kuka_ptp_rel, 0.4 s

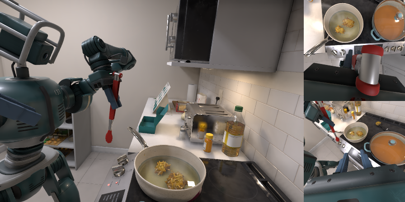R joints 141 74 -107 110 -41 68 -28, 401 -213 369, 30 73 -61, 93 -37 1, 36. L joints 133 30 -91 112 -74 92 85, 392 71 318, 43 1 -90, 4 -100 1, 13. Torso joints 424. Base. Camera 691 -378 470, -34 91 -24, 93 36 6

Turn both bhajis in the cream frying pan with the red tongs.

L: GRIP(8.4)
